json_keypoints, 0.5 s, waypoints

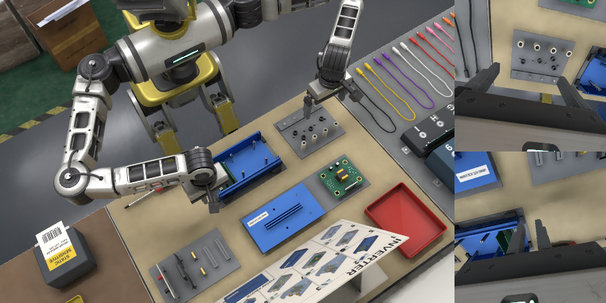R 410 -112 85, 0 0 -100, 4 -100 0, 20. L 345 305 121, 0 0 -100, 0 -100 0, 110. Base. Camera 835 -209 1155, -43 17 -89, 48 87 -7
{"right": {"points": [409.9, -111.9, 204.7, 409.1, -91.7, 84.7, 410.7, -132.0, 84.7]}, "left": {"points": [345.3, 305.3, 241.0, 345.3, 240.2, 121.0, 345.2, 370.2, 120.9]}, "base": [0.0, 0.0, 0.000]}

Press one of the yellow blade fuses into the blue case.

{"right": {"points": [512.6, -223.2, 190.7, 512.2, -203.2, 70.6, 513.8, -243.6, 70.7]}, "left": {"points": [345.4, 305.2, 241.3, 345.5, 240.2, 121.3, 345.4, 370.2, 121.3]}}
